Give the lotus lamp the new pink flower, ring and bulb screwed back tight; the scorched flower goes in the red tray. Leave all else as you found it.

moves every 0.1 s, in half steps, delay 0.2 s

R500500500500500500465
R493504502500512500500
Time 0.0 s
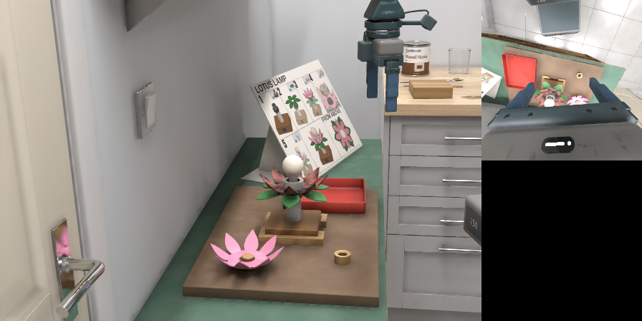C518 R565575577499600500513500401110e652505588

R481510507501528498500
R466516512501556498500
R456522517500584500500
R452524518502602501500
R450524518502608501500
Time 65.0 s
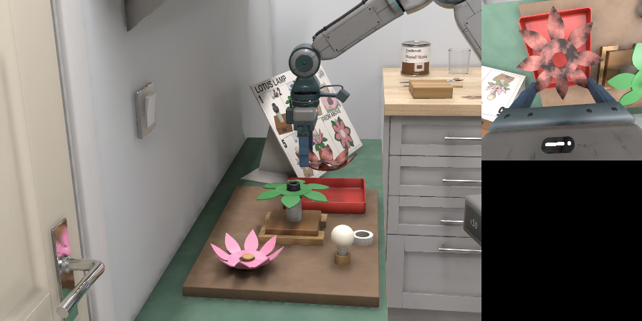C518 R532624634500600500483500401100e609523623

R500512500
R500504500
hold
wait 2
R500512500e497506512
R500528500
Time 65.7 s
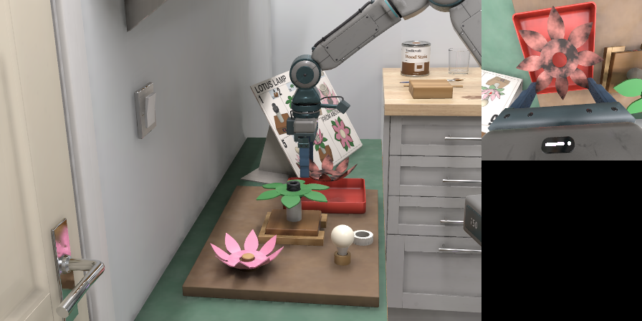C518 R532628634500600500483500401100e608524624

R500546500
R500556500
R500548500
R500536500
R501522498
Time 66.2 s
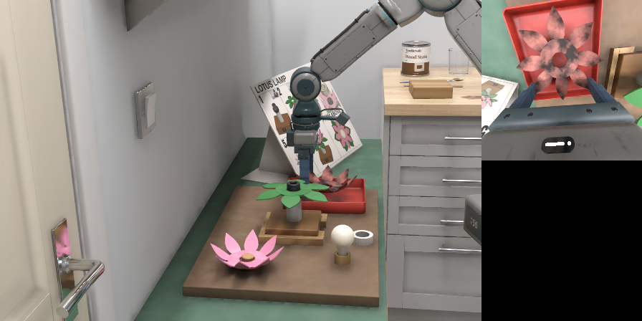C518 R532636634500600500483500401100e604527626

R501514498500498500510
R500508500
R499502502500500500500
hold
hold
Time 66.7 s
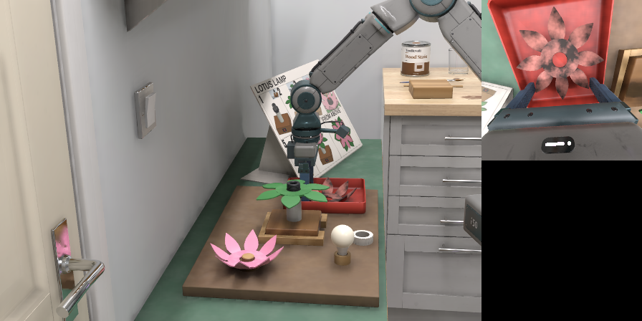C518 R532642634500600500484500401110e602530628

hold
R500486500
R501468498
R501438498
R501414498
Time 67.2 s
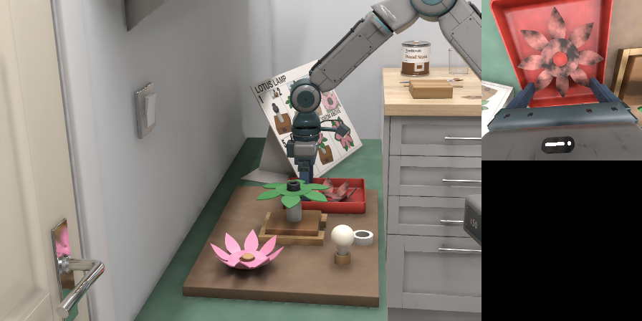C518 R532639634500600500484500401110e603528627

R497400495
R490400483500498500500
R477416456500494500500
R465438430500492500500e494494476
R457468412501490498500
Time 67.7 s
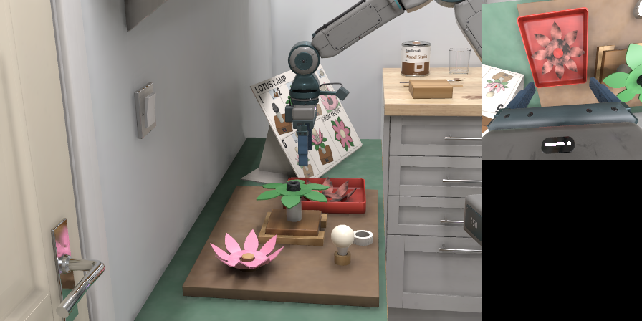C518 R530615629499600500486500401110e610521620

R453490405500486500500
R450500400500482500500
R452500400500480500500
R452500402500478500500
R452500402500476500500
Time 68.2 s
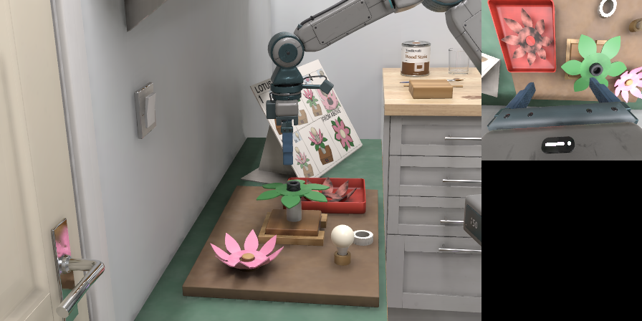C518 R518611604500600500500500400110e601524613

R450500400500472500500
R450500400499468502500
R452502400499468502500e447542467
R452502402500468500500
R452500402500470500500
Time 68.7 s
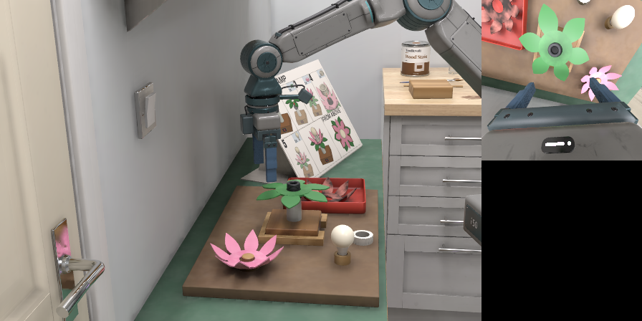C518 R505611578500600500526500403110e587533604

R452500400500472500500
R452504400499476502500
R453514405499480502500
R458536416500482500500
R468556435500484500500
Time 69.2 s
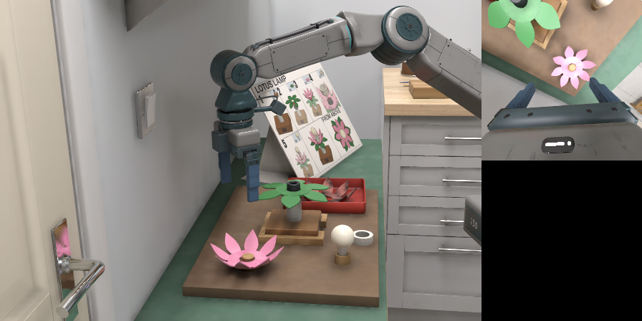C518 R492612552500600500548500412110e573548588

R479568461499488502500
R490562483499492502500
R497544495499494502500
R501528498500496500500
R502512501
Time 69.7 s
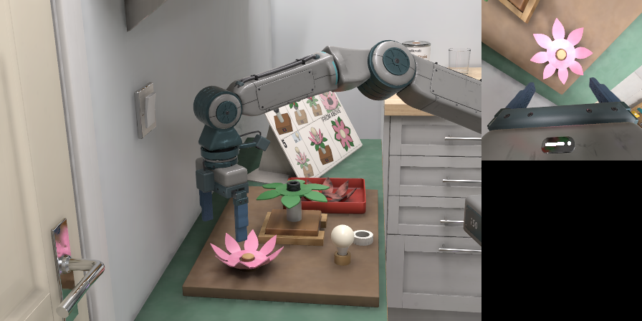C518 R487627542500600500557500418110e567560580

hold
R499500502
hold
hold
hold
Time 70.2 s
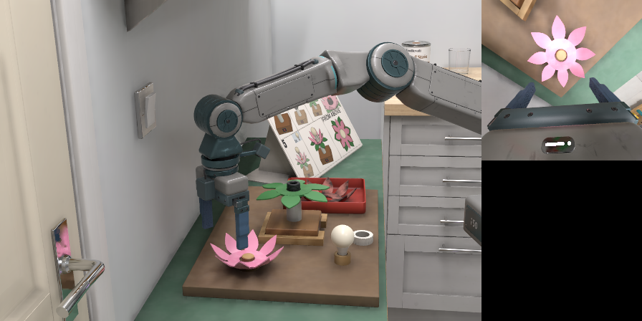C518 R487629542500600500557500418110e567561580

R502508499
R502520499
R504532501
R504538501
R502534501
R502528501
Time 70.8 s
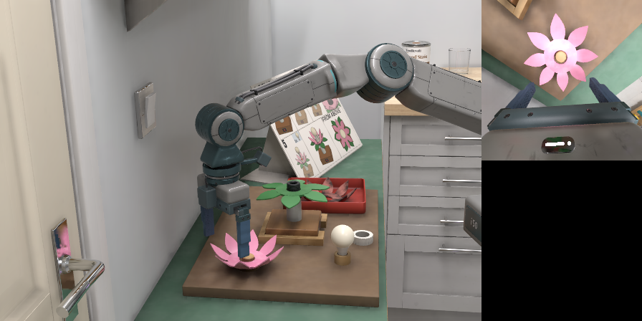C518 R488634542500600500557500418110e566561581

R500522500
R500516500
R500510500
hold
hold
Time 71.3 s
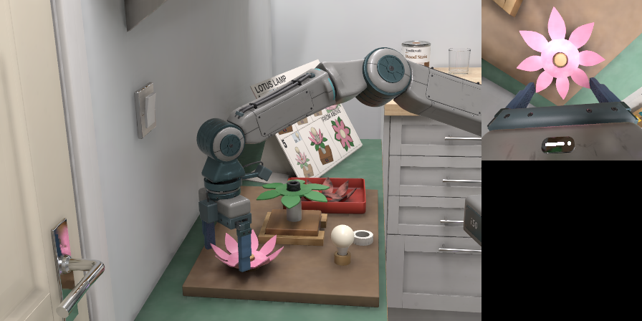C518 R488640542500600500557500418110e565563581

R500498500500500500496
hold
R501500498500500500496
hold
R500500500500500500496
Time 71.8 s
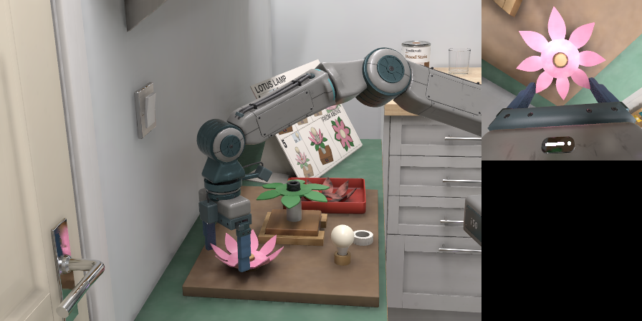C518 R488640542500600500557500418102e565563581

hold
hold
R500500500500500500496
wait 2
R500490500e500500508
R500476500500500500506
R501456502
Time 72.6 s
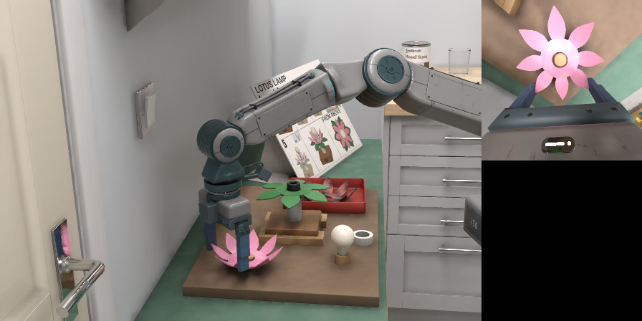C518 R488640542500600500557500418100e565563581

R502436501
R500416500
R503406505
R514412525
R529426547500498500500
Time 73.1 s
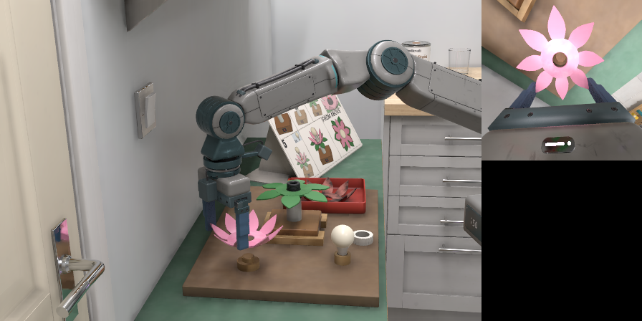C518 R488624542499600500557500418100e568557581

R541456571
R550482582
R555498587
R555500587e551446572
R554500585e551456564
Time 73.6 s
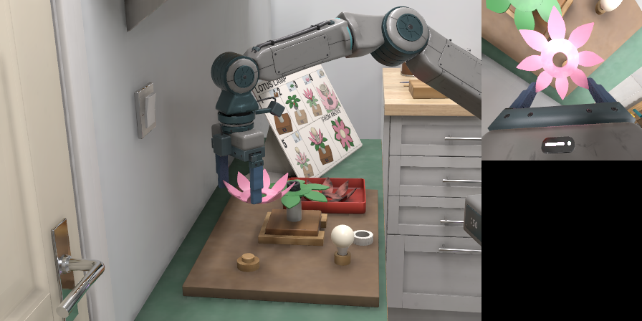C518 R498611558499600500558501419100e579540596

R549500579
R542500565
R532500550
R522500535
R513500522
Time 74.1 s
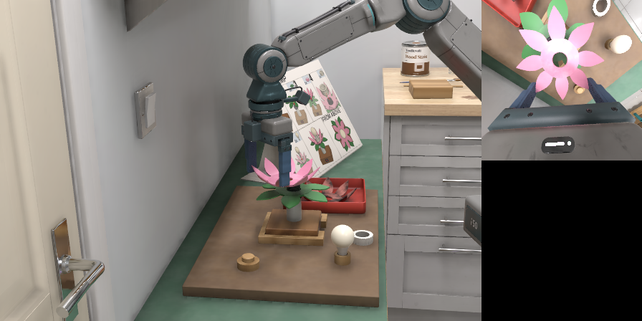C518 R511612578499600500558501419100e592530608

R506498510
R503500503
hold
R500500500
hold
